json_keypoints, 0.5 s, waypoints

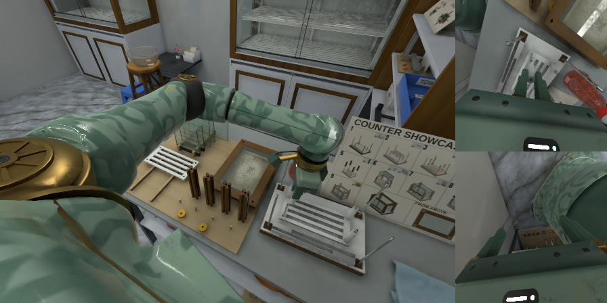R -9 -254 641, 1 0 -100, -32 95 -1, 110. L 452 144 1037, -1 1 -100, 84 54 0, 14. Base. Camera 86 56 1518, 51 49 -71, 69 -72 0
{"right": {"points": [-10.3, -253.5, 761.0, 11.9, -315.4, 641.4, -29.9, -192.3, 640.6]}, "left": {"points": [452.7, 142.9, 1157.3, 466.4, 152.9, 1037.3, 437.4, 134.3, 1037.4]}, "base": [0.0, 0.0, 0.000]}

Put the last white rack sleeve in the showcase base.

{"right": {"points": [-10.2, -253.4, 761.0, 12.1, -315.3, 641.4, -29.8, -192.2, 640.6]}, "left": {"points": [445.6, 151.8, 1146.6, 458.1, 159.9, 1026.6, 432.8, 143.7, 1026.6]}, "base": [0.0, 0.2, 0.001]}
